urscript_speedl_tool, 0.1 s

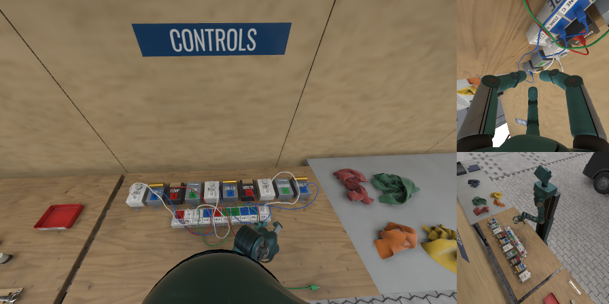R 172 661 212, 44 63 64, -18 -64 75, 27, tips 0 -22 152, 19 11 152, -19 11 152. Base. Camera 827, 0 72 70, 100 0 0

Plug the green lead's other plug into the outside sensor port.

speedl(in_tool([-0.106, -0.076, 0.019, 0.10, -0.42, 1.26]), a=5)
rq_move(208)
set_thumb([0.000, 0.000, 0.000])
set_index([0.000, 0.000, 0.000])
set_middle([0.000, 0.000, 0.000])
set_base([0.000, 0.000, 0.00])
